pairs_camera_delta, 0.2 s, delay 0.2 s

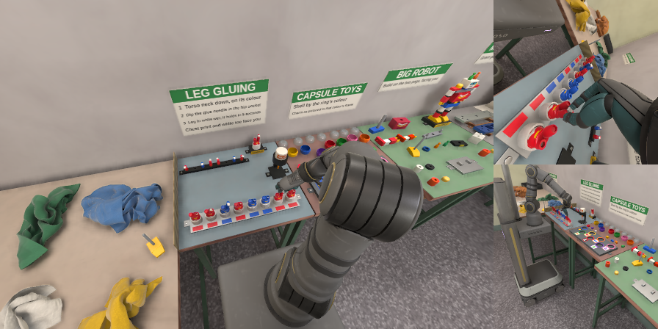R 129 93 662, -8 41 91, -97 17 -17, 2, tips 13 27 105, 13 48 106, 5 37 57. Base. Head -15 48. Camera 1442, 0 -67 -74

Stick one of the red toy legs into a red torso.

position x=+0 y=+0 z=+0 grip=+10 thumb thumb_x=+0 thumb_y=-8 thumb_z=+0 index index_x=-1 index_y=+10 index_z=+0 middle middle_x=+0 middle_y=+0 middle_z=+2 | base forward=+0 left=+0 turn_left=+0.0
